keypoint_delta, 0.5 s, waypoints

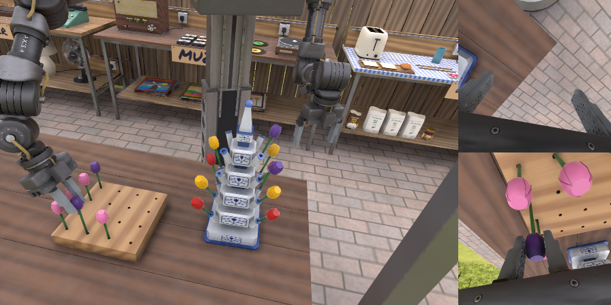R -348 542 491, 43 89 -13, 23 3 97, 26. L 295 469 731, 0 100 0, 96 0 28, 110. Camera 691, 4 59 81, 100 -7 0

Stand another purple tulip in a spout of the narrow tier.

R519381509507497507497499497 L499499501501500500501500500
